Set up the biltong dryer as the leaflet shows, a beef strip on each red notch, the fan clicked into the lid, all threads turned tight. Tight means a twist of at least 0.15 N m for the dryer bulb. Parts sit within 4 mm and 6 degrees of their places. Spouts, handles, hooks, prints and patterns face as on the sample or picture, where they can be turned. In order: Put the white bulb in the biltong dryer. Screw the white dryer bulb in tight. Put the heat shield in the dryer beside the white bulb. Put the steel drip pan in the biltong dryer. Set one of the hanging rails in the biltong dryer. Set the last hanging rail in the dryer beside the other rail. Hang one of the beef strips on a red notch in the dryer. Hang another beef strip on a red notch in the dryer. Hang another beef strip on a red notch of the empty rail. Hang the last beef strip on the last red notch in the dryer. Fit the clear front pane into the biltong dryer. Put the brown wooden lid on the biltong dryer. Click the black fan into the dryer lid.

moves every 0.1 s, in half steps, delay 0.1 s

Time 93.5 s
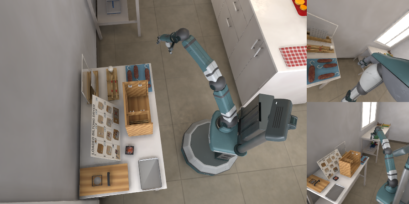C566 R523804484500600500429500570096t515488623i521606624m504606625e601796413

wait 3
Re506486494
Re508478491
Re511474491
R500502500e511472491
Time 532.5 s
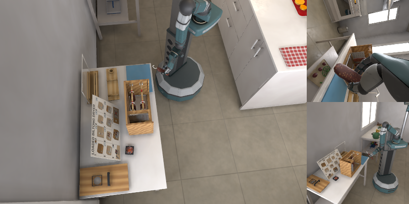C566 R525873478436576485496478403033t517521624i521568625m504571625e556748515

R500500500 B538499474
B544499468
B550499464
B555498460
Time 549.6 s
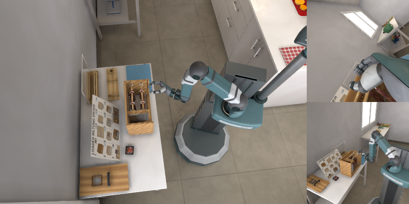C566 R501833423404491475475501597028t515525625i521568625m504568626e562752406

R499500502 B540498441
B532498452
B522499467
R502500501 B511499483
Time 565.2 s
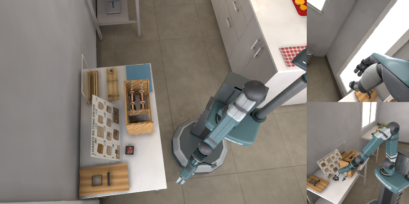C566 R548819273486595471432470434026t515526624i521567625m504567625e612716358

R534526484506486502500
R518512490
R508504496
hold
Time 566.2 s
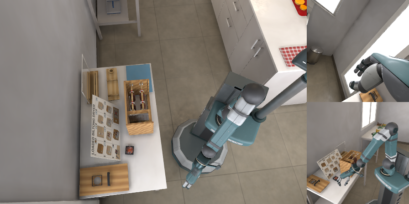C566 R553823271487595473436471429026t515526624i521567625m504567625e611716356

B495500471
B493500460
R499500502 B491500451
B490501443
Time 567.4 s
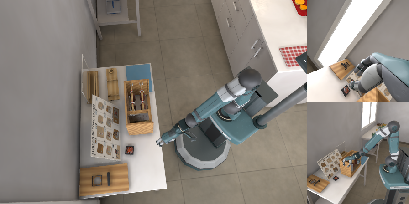C566 R517823333475595483408471472026t515526624i521567625m504567625e611716376

B484502413
B485501417
B486501421
B487501426
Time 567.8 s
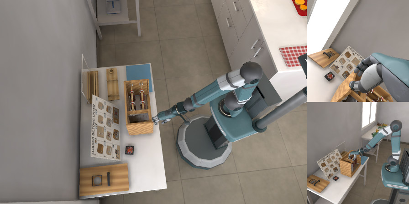C566 R514823361472595489405471492026t515526624i521567625m504567625e614716382

B487501433
B489501441
B490501449
R498500499 B492501458
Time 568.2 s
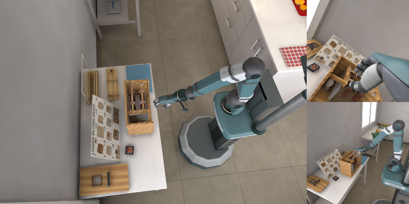C566 R515823386470595494405471510026t515526624i521567625m504567625e618716389

B494501468
B496500478
B497500488
R499500497 B501500494
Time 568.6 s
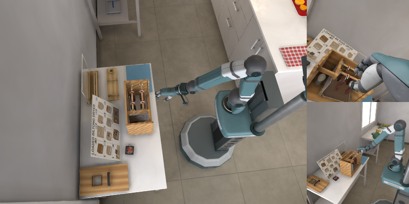C566 R517823398470595497406471518026t515526624i521567625m504567625e620716392

B509500490
B521500479
R496502502 B532500465
B543499454
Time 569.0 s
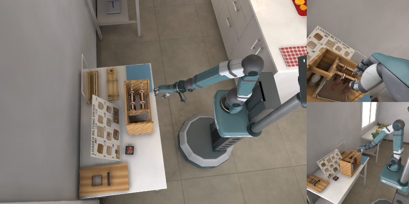C566 R513822404470595498407471523026t515526624i521567625m504567625e617716393

R498502503 B551498443
B558497434
B562497429
B565496425
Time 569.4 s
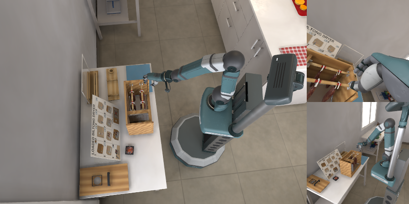C566 R492823433470595505414471542026t515526624i521567625m504567625e590716401

B566496423
B565496424
B561496430
B555497436
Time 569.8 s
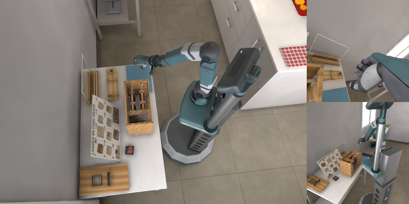C566 R477823468472595511425471560026t515526624i521567625m504567625e565716415

B547497445
B538498455
B528499468
R501498498 B517499482
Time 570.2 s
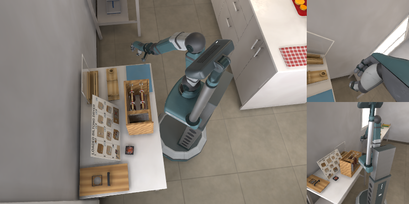C566 R472823490474595515434471569026t515526624i521567625m504567625e554716424

hold
R502498497
hold
hold
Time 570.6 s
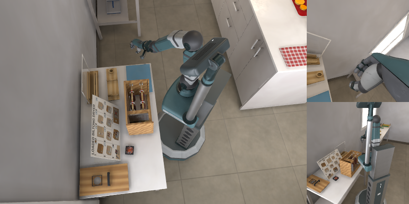C566 R472823493474595515435471570026t515526624i521567625m504567625e551716427

hold
hold
hold
hold
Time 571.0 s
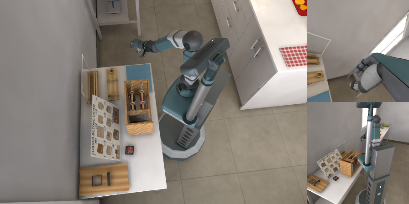C566 R472823493474595515435471570026t515526624i521567625m504567625e551716427

R500500500
hold
R496500499500498500500
R480504494501494498500
R458508487502486494500
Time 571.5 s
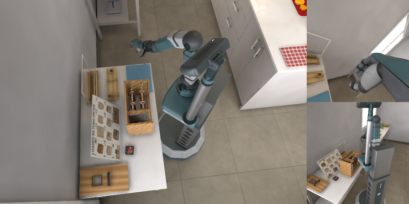C566 R470823492474595515434471569026t515526624i521567625m504567625e550717428

R434510480504480491500
R413514472505474489500
R397516463505470489500
R389518461506468487500
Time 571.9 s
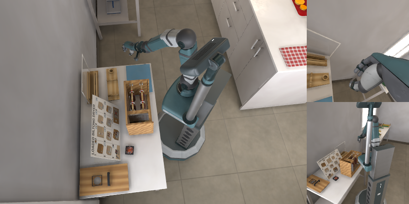C566 R454826487479597514420475555026t515526624i521567625m504567625e540719433

R386518458506468487500
R386518458508470488500
R386516458508470488500
R384516457508470488500
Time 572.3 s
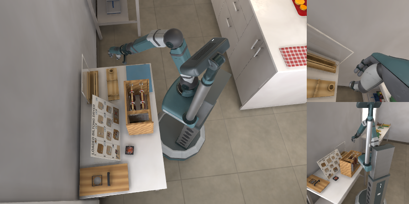C566 R430830479486598515408482534026t515526624i521567625m504567625e525725436

R384518457508472488500
R387518457508474491500
R387518457508474491500
R386518458508474491500
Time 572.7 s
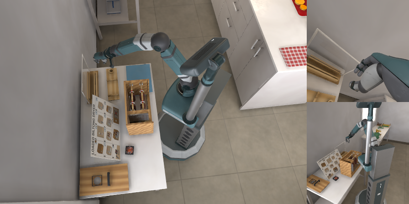C566 R406834471491598519402489514026t515526624i521567625m504567625e508735437

R386518458508474491500
R392518460508476491500
R406516464507480493500
R423512471506484494500
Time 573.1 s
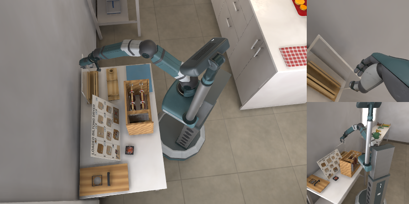C566 R386837464495597523400495498026t515526624i521567625m504567625e496746437

R447508482504488498500
R468504486503492499500
R487500494
R497498498
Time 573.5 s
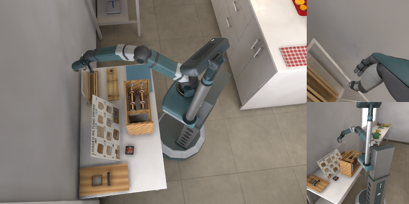C566 R376839461496597525401498490026t515526624i521567625m504567625e488757436

hold
hold
R498520503502500501500
R497540505
R497548505502498501500
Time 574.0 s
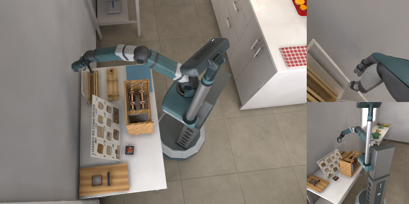C566 R376840461495597526401498490026t515526624i521567625m504567625e487758436

R498544503
R499536502
R499526502
R500514500
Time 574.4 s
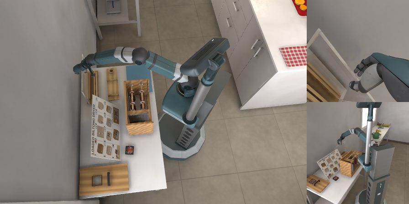C566 R375850462494596527401497489026t515526624i521567625m504567625e485763437

hold
hold
R500500500
Rt500505500i500496500m500495500
hold
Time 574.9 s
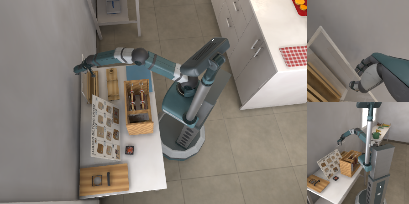C566 R375851461494596527401497489026t515526624i521567625m504567625e485763437

Rt500505500i500496500m500495500
Rt500504500i500496500m500495500
Rt500504500i500496500m500495500
Rt500504500i500496500m500495500
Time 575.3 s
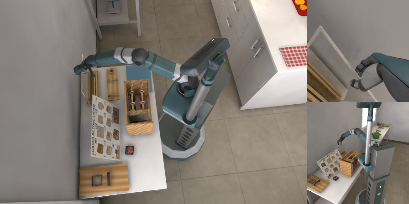C566 R375851461494596527401497489014t515532624i521562625m504561625e485763437

Rt500504500i500496500m500495500
Rt500504500i500496500m500495500
Rt500504500i500496500m500495500
Rt500505500i500495500m500495500
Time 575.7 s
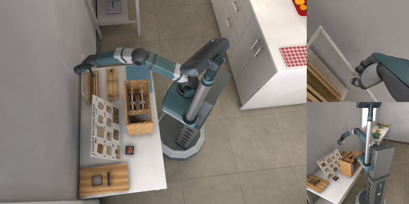C566 R375851461494596527401497489005t515536624i521558625m504555626e485763437

Rt500500499i500495500m500499500
Rt500500499i500495500m500500499
Rt501511496i499495497m500495497
Rt504530487i498485492m501489494
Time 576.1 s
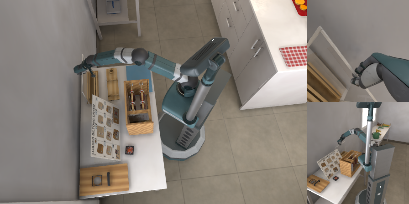C566 R375851461494596527401497489002t515536624i521553626m504554626e485763437

Rt507545474i498475484m501484491
Rt508546470i499472482m502482490
Rt508545471
Rt507544471i499472483
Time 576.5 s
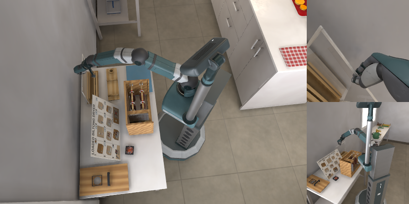C566 R375852461494596527401497489000t515540624i520552624m504553625e485764437

hold
hold
R502486501
R502472501
R501456503
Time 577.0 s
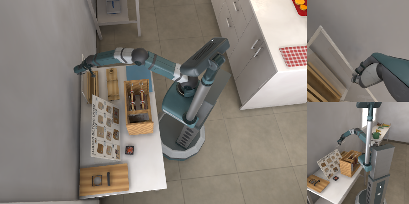C566 R375851461494596527401497489000t515540624i521552624m503552625e485763436

R502446501
R502452501
R502466501
R501482503
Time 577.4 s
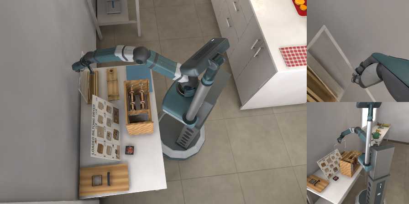C566 R375841461494596527401497489000t516540624i521552624m503552625e487759436

hold
R500498500
hold
R500494500
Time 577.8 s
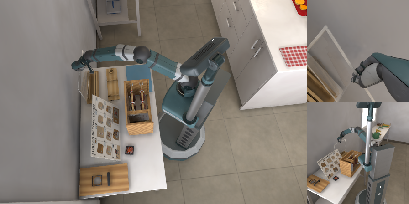C566 R375839462494596527401497489000t516540624i521552625m503552625e487758436

R503478499
R508454498
R517426492t505544471m502482489
R525404488
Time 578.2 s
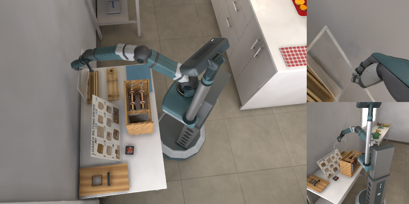C566 R376833461494596527401497489000t516540624i521552625m503552625e490753435

R533392483500498500500
R538388479
R539386478501498498500
R540386479501498498500
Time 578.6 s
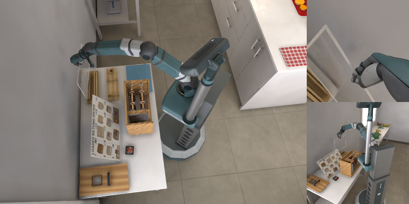C566 R383810457494596527401497488000t516540624i521552625m505552625e501740432

R544388476501498498500
R551392476501498498500
R564402472501498498500
R579414471501498498500
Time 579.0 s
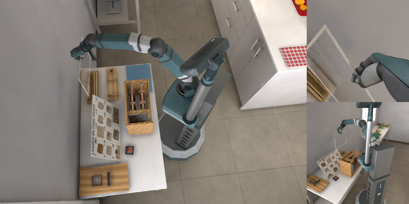C566 R391790453493596527401497486000t516540624i521552625m505552625e510732429

R592430470501498498500
R601446471501498498500
R600466472
R591482474499498497500
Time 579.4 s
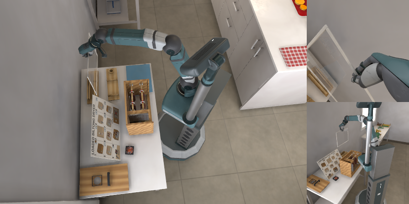C566 R413774446493596527401497484000t516540624i521552625m505552625e534720424

R567494482
R543498490
R519500496
R506500499500500500500
